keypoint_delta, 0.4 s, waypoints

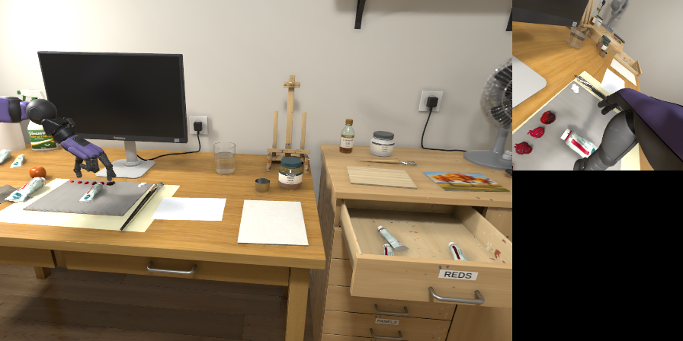R -505 407 966, 1 100 5, 100 0 -10, 93, tips 16 -8 122, 22 103 119, 6 96 123, -9 31 78, -18 32 70. Base. Camera 545, 1 37 93, 100 -2 0

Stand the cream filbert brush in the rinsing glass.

R499500500t500499500i501500500m501508499r500500499l500500501 B505500500
